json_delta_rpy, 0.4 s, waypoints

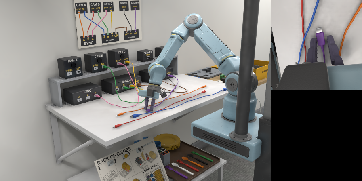R 387 283 877, -14 39 -91, 95 32 -1, 22. Base. Camera -603 1186 1401, 74 -60 -30, -64 -77 -4

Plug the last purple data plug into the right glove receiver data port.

{"arm": {"position": {"x": -0.1, "y": 0.1, "z": -1.2}, "grip": 0.00}, "base": {"forward": 0.0, "left": 0.1, "turn_left": 0.0}}
